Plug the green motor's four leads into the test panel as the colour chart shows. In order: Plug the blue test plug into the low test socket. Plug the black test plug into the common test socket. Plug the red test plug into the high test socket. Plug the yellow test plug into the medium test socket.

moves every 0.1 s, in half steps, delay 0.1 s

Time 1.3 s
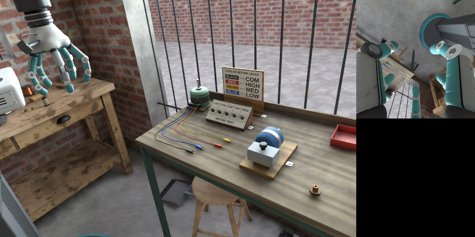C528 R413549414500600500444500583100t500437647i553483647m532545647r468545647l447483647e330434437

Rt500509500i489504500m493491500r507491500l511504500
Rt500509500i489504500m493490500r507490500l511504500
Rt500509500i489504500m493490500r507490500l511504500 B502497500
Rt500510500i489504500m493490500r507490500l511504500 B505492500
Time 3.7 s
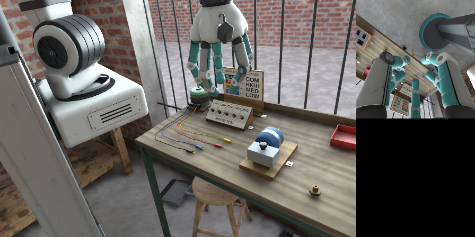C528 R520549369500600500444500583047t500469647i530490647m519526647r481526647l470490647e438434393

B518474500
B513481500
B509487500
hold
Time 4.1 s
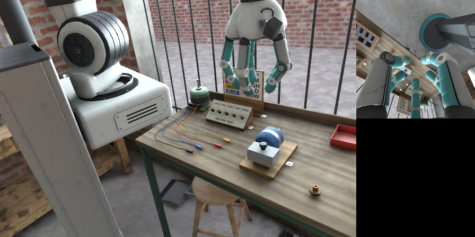C528 R533549366500600500444500583047t500469647i530490647m519526647r481526647l470490647e449434389

hold
hold
hold
hold
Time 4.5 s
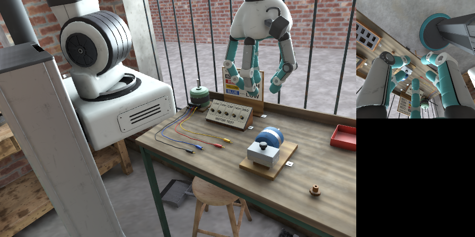C528 R532549366500600500444500583047t500469647i530490647m519526647r481526647l470490647e449434389

hold
hold
hold
hold
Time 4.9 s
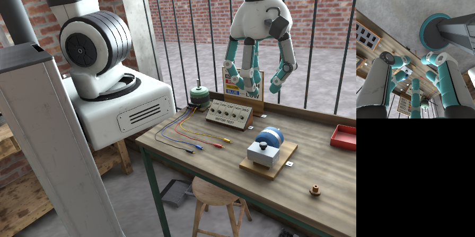C528 R533549366500600500444500583047t500469647i530490647m519526647r481526647l470490647e449434389

R497510512500498504500
R492522527499496508500
R488536547496494514500
R484548565496492518500
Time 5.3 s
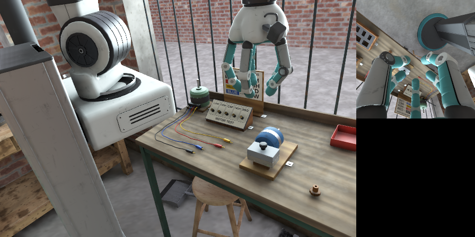C528 R531554372494600498442498581047t500469647i530490647m519526647r481526647l470490647e452434388

R481558583493490521500
R476564592486486522500
R474566598482484521500
R473564600479484517500
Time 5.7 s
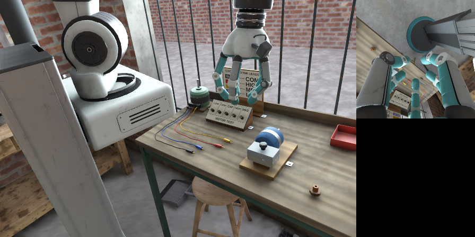C528 R525567391479597487434496575047t500469647i530490647m519526647r481526647l470490647e467435390

R471564599475484511500
R471566599473484506500
R471566599472482499500
R470566598473482492500
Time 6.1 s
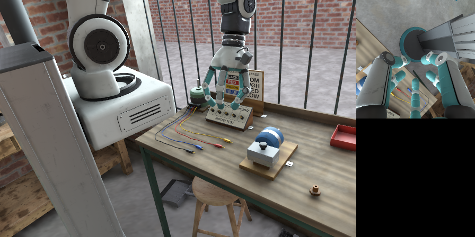C528 R519582412478590463425508566047t500469647i530490647m519526647r481526647l470490647e483442406

R470566598473484486500
R470566596478484481500
R469568595483486475500
R469568594487488470500
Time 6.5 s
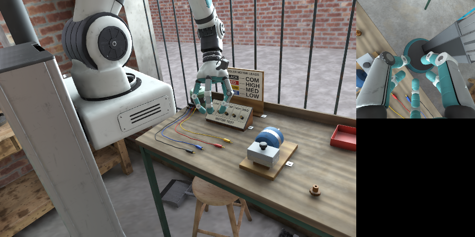C528 R513597434496583445421531553047t500469647i530490647m519526647r481526647l470490647e487454432

R471570590492490468500
R470570587497494468500
R471572586503496469500
R473576584507496468500
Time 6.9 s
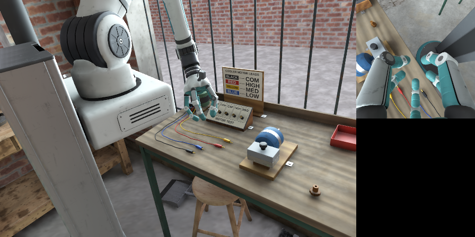C528 R506613454519579441428552546047t500469647i530490647m519526647r481526647l470490647e479469453

R475580581509498469500
R475586576511500470500
R477592566514502473500
R481594557515502476500
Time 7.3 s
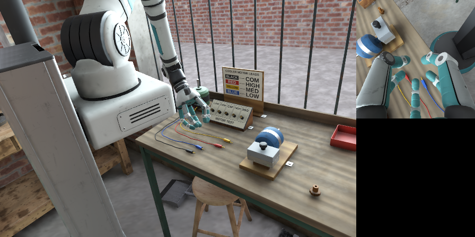C528 R501632472537576447441563550047t500469647i530490647m519526647r481526647l470490647e470489468

R486588542513502482500
R490576526510504487500
R497560512
R499544502503500497500
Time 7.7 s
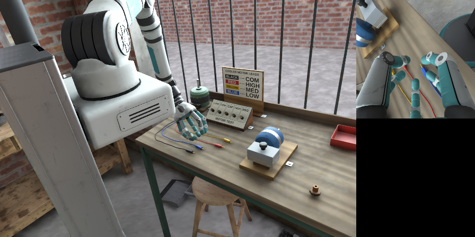C528 R499649479543575451449566556047t500469647i530490647m519526647r481526647l470490647e466506474

R499522497
R498506499
hold
hold
hold
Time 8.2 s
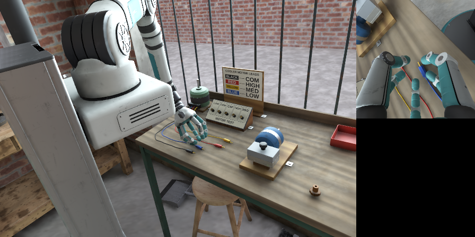C528 R499653479544576452449566556047t500469647i530490647m519526647r481526647l470490647e466509475

hold
R500496496
R497494497
R497494497
hold
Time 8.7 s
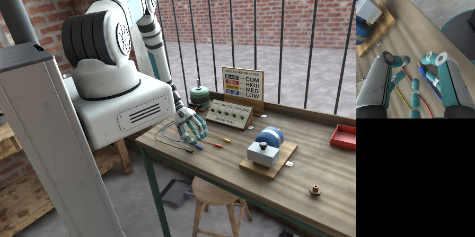C528 R499652479544576452449566556047t500469647i530490647m519526647r481526647l470490647e466509475

hold
R499502497
R496512500
R493522501t500502500i498501500m499498500r501498500l502501500
R492526503t500506500i494502500m496495500r504495500l506502500
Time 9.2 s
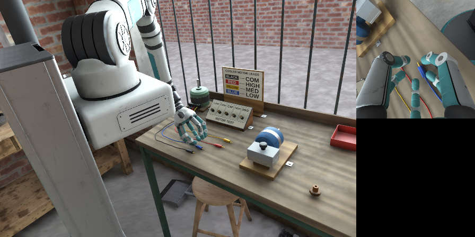C528 R498654479544576451449566556047t500469647i530490647m519526647r481526647l470490647e465511475

R494526504t500509500i491503500m495493500r505493500l509503500
R497520503t500511500i489503500m493491500r507491500l511503500
R497514503t500511500i489503500m493490500r507490500l511503500
R495510502t500511499i489504499m493490499r507490499l511504499
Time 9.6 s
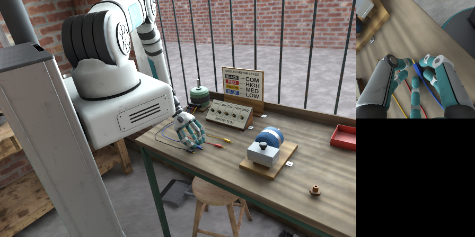C528 R497659480544575451449566556028t500479647i521493647m513518647r487518647l479493647e465517476

R495508502t500504498i494502497m496495497r504495497l506502497
R496506500t500505497i491503495m493494495r506494495l508503495
R498504499i494502496l506502496
R498500499t500503499m495496497r505496497
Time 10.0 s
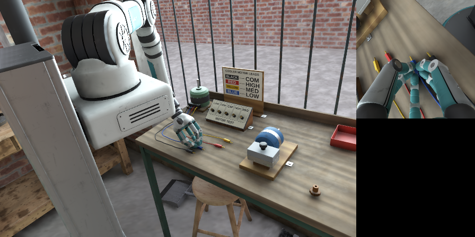C528 R496661481544575451449566556011t500487645i511496644m509510645r490510645l489496644e464519476

R498496499t500500501i499500500m498500499r503500499l501500500
R498494499t500502499i497501499m496497498r504497498l503501499
R499492497
R499486497
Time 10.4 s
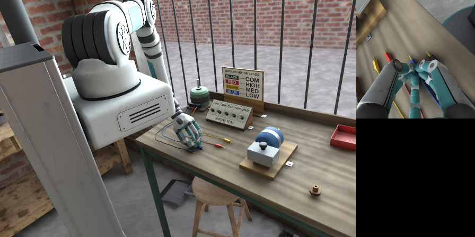C528 R496661481544576452449566556010t500488645i511496644m509510645r491510645l489496644e464518476

R499478497i497501498r504497498
R499468497l503501498
R501462498
R499472497
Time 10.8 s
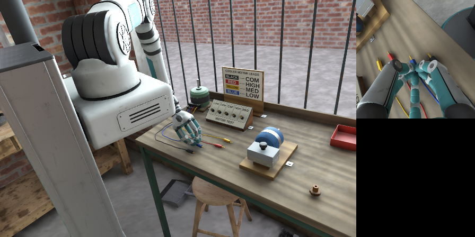C528 R496656482544576452449565556009t500488645i510496644m509510645r491510645l490496644e464512475

hold
hold
hold
hold
hold
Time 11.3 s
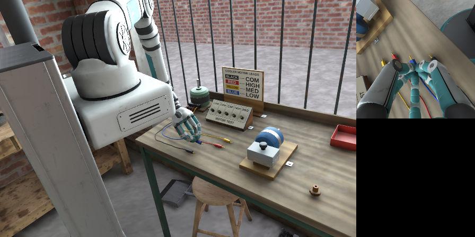C528 R496653482544576452449566556009t500488645i510496644m509510645r491510645l490496644e464511475

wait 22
R502480501505488498500
R505460504513472499500
R509450515523462503500
R513450525529458509500
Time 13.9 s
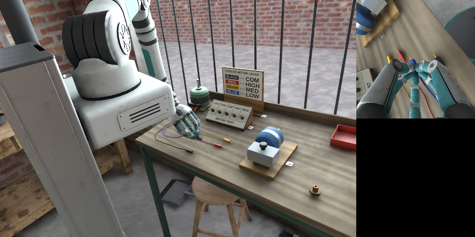C528 R497647484551580467439560552009t500488645i510496644m509510645r491510645l490496644e462500473

R516456533534460517500
R519462537535464524500
R520466544531468533500
R520468548529470539500
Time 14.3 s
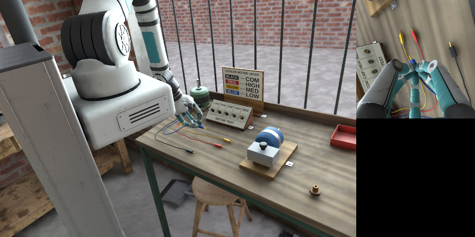C528 R501639494539592502417534544009t500488645i510496644m509510645r491510645l490496644e470483465

R521474546524472539500
R522480540521472536500
R523484541522472534500
R524486545526470531500
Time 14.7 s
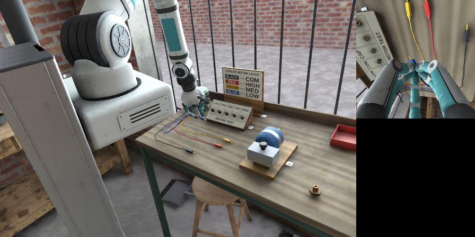C528 R504635505509597523404503528009t500488645i510496644m509510645r491510645l490496644e484478458

R526486551531466529500
R533488558531462529500
R540494564526456529500
R541500564520450524500
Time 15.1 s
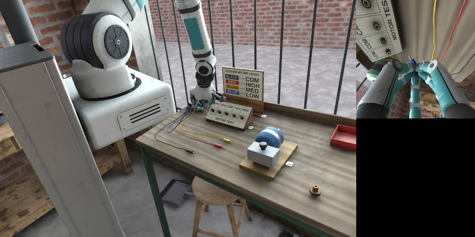C528 R510632518479589540403478497009t500488645i510496644m508510645r491510645l490496644e498486455

R540508562511448516500t500503499i496502498m496496497r504496497l504502498
R534516552503458508500m495496497r505496497
R526524536501476503500
R518522519t500498502i504499503m501503502r499504502l496499503
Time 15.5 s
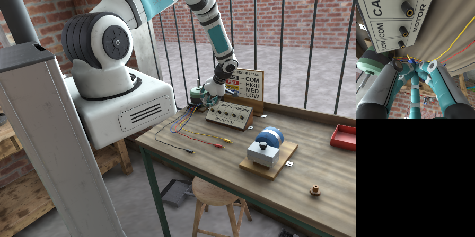C528 R517636530460585534410471467008t500488645i510497644m508509645r492509645l490497644e504502457

Ri503499502r499503501l497499502
R501500498500500500500t500501500i499500500m498499499r502499499l501500500
Rt500501500i500500501m500500501r500500501l500500501
Rt500502500i499500501m498498501r502498501l501500501
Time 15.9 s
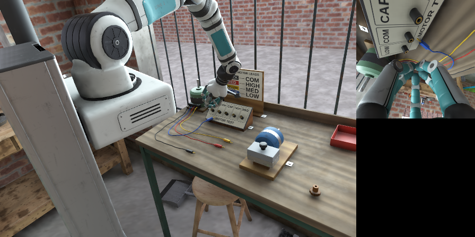C528 R518638530460585534410470467011t500487646i512496646m508511646r492511645l488496646e505505457

Rt500503499i497501499m498497499r501498499l503501499
Rt500507496i491503495m494492495r505493495l509503495
Rt500508496i491503495m494492494r505493495l509503495
Rt500500501i501500501m500500501r500500502l499500501
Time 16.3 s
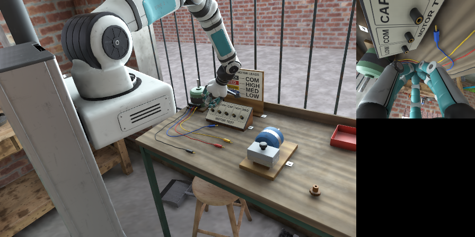C528 R518638530460585534410471467006t500489646i510497645m506509645r493509645l490497645e505505457

Rt500499501r500500502
Rt500498501i502499501m501501501r499501501l498499501
R498498495505510493500t500496500i504498500m503503500r498503500l496498500
R495502487510524483500t500493499i507497499m504506499r496506499l493497499
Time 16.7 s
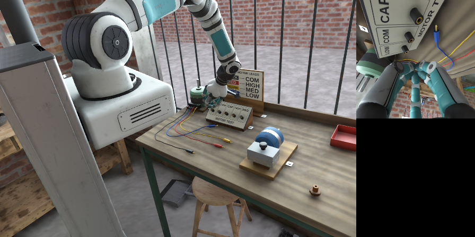C528 R518638530462585536409473469011t500486647i512496647m508511647r492511647l488496647e504503457

R490504478507532470500t500490500i510497500m506508500r494508500l490497500
R488506477496532459500t500489500i512497500m507509500r493509500l488496500
R487510479484528451500t500488500i512496500m507510500r493510500l488496500
R488514482477522448500t500491500i510497500m506508500r494508500l490497500
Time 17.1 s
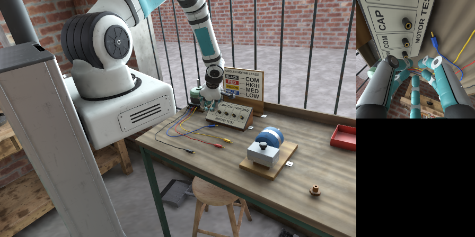C528 R517640526497592539400500491035t500474647i524492646m515520647r485520646l476492646e495492460

R491516485479520445500
R492516488481520439500
R493520486478522440500
R496524489473524442500
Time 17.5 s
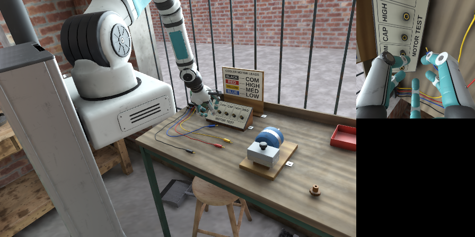C528 R517644523541588522409542503047t500469647i530490646m518525647r482525647l470490646e478496468

R497524492471524452500
R494522493472526465500
R494526493480520480500
R496530494491510491500
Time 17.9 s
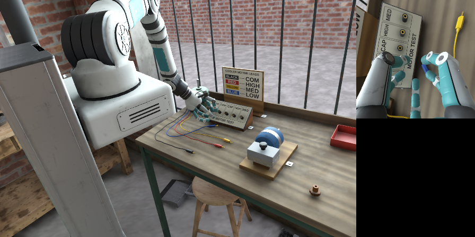C528 R517649521565576496424565506047t500468647i530490646m519525647r482526647l470490646e468512475

R501522494
hold
hold
hold
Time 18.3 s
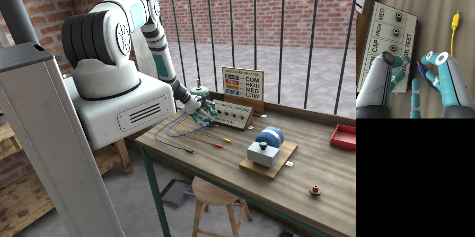C528 R517652520566575494425566507047t500468647i530490646m519525647r482526647l470490646e468516475

hold
R498510499
R496522498501498503500t500503500i499500500m499498500r501499500l501500500
R495526498t500506500i495501500m497496500r503496500l504501500
R495522498t500509500i492502500m495493500r505493500l508502500
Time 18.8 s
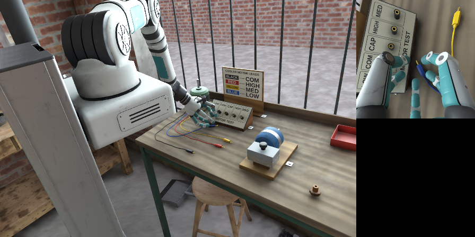C528 R517656521565576495425565506045t500470647i530490646m518525647r482525647l470490646e468519475

R493518497500500500500t500511500i490503500m493491500r506491500l510503500
R492514499t500511500i489504500m493490500r507490500l511504500
R492510499t500509500i489504500m493490500r507490500l511504500
R493508497m496495500r504495500l510503500
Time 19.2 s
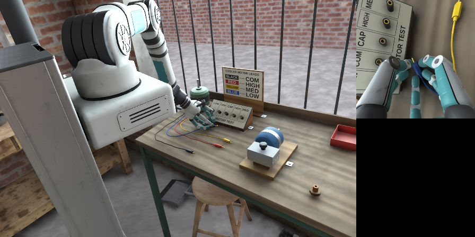C528 R515660521565576495424565506022t500483647i519494647m512515647r488516647l480494647e467523476

R495506498t500504499m500501499r500501499l505502499
R496504498i498501499m497498498r503498498
Rt500505497i495502496m494495496r506495496l504501496
R497498497t500506497i492503495m492493496r507493496l507502496
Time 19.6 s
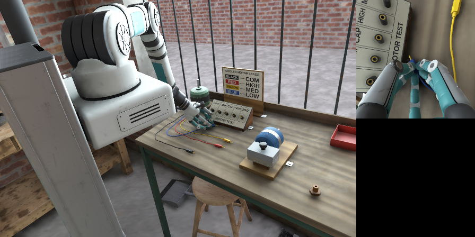C528 R514661521565576495425565506011t500487646i513496646m510510646r490510645l487496646e466524476

R499494497t500505497r507494496
R499490497
R499484497l505502497
R499478497
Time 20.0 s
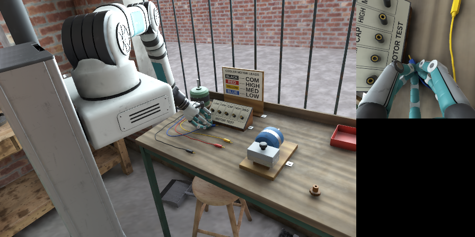C528 R514660521565576495424565506007t500490645i511496645m509508646r491509645l489496645e466522476

R499468497
R501460498l505502497
R501472498
hold
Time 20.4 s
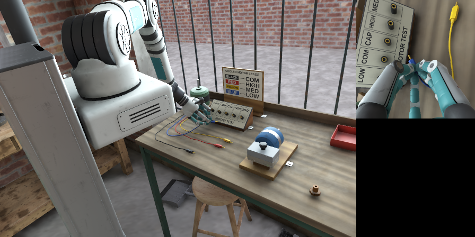C528 R514654521565576495424565506007t500490645i511496645m509508646r491509645l489496645e466516475

R500498496
hold
R499494497502498501500
R501478498511488509500
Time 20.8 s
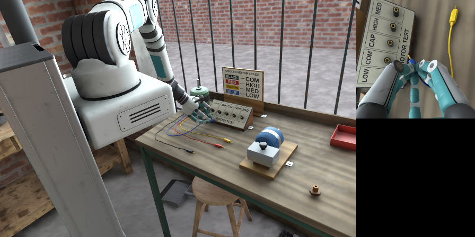C528 R514653521565576496424565506007t500490645i511496645m509508646r491509645l489496645e466516475

R503462497523476521500
R502454496529474537500
R500454496528476550500
R501454498523480556500
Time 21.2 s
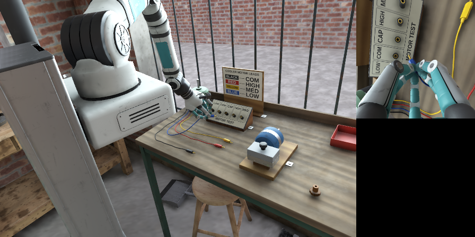C528 R514645522542588521410543502007t500490645i511496645m509508646r491509645l489496645e476496469

R503458499517480560500
R504460502518480558500
R504460506521480555500
R507464514519476550500
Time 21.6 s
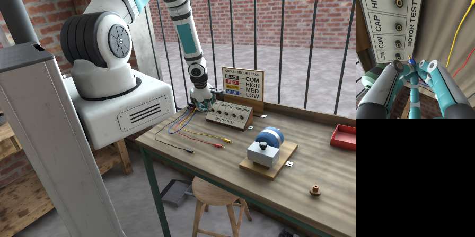C528 R513637523498593537400502490007t500490645i511496645m509508646r491509645l489496645e492487459

R511470520512472547500
R515488524503470538500
R519508526495470526500
R519522522494480515500
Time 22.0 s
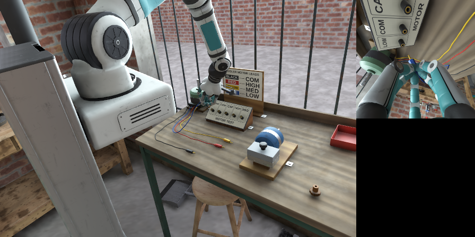C528 R515634528464587534408475469007t500490645i511496645m509508646r491509645l489496645e502497457

R518522514
R510512507
R502502501
hold
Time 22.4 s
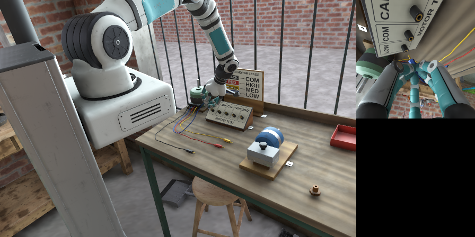C528 R517637531461587532410472467007t500490645i511496645m509508646r491509645l489496645e503504458

hold
R504504502
R507508503
R507506503
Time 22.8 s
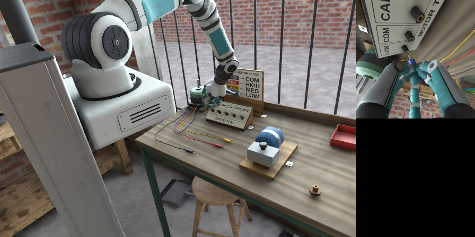C528 R518639531461587532410472467007t500490645i511496645m509508646r491509645l489496645e504506458

R504504502
R502504501
R502504501
R502502501
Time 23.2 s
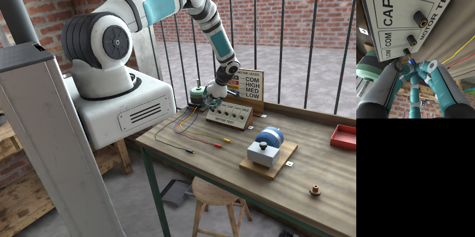C528 R519640532461587532410472467007t500490645i511496645m509508646r491509645l489496645e504508459

hold
hold
R502502501
R505506502
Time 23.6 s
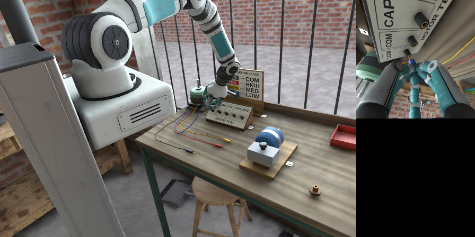C528 R519640533461587532410472467007t500490645i511496645m509508646r491509645l489496645e504509459

R507510503
R507512505
R508510506m493494495
R508510506t500502499i496501498m494494496r506495497l503501498
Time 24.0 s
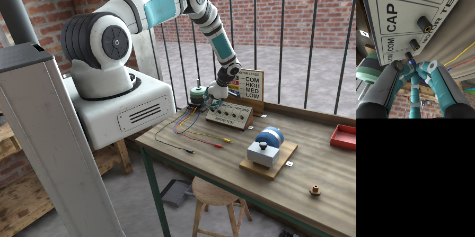C528 R520642534461586532410472467009t500490645i511497645m509510646r491510646l489497644e505512459

R508512506m494494496
R505510504
R505508504499500497500
hold
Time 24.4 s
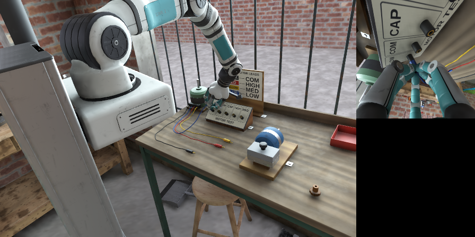C528 R521643534461587531410471467010t500490645i511497645m509511647r491512647l489498644e505514459

hold
R500506500
R499502497
R497500497
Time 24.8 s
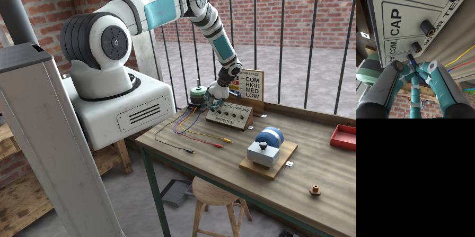C528 R521643534461587531410472467010t500490645i511497645m509511647r491511647l489498644e505513459

R497496497
R497496497t500496500i502499499m497499497r502499497l498498500
R498494495t500486502i512496502m504508500r495508500l488495502
R497490492t500480502i518494502m508515500r491514500l482494502
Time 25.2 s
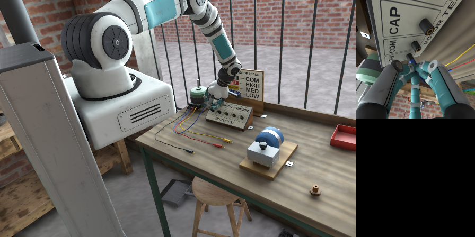C528 R520642534462587531410472467014t500486645i513496644m510511646r490511645l486496645e504511459

R498486490t500483501i517494502m509516501r490515501l483495502
R499478488t500490500m507511501r493510501
R497470483m503505500
R495470478502504501500m501501500
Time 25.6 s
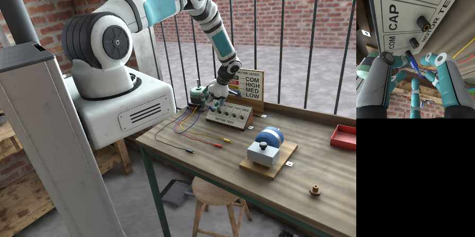C528 R520638532462587531410472467047t500469646i530490646m518526647r481525646l470491646e504506458

R491472470501508503500
R480474456501520503500
R470478445503534499500
R464486438499544493500
